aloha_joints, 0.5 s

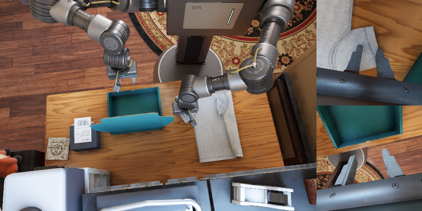R joints 141 53 -123 137 -75 26 -18, 386 -341 216, -1 0 -100, 13 -99 0, 51. L joints 100 -17 -116 83 -62 12 18, 469 -90 14, 0 0 -100, 13 -99 0, 28. Torso joints 632. Base. Camera 777 -174 1160, -29 -3 -96, -2 100 -3
[1.749, -0.289, -2.028, 1.452, -1.083, 0.208, 0.317, 0.25, 2.458, 0.919, -2.147, 2.393, -1.312, 0.456, -0.317, 0.46, 0.632, 0.000, 0.000, 0.000]

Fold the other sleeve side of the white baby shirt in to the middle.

[1.746, -0.273, -2.028, 1.473, -1.080, 0.200, 0.318, 0.14, 2.457, 0.917, -2.147, 2.391, -1.311, 0.457, -0.318, 0.46, 0.631, 0.000, 0.000, 0.000]
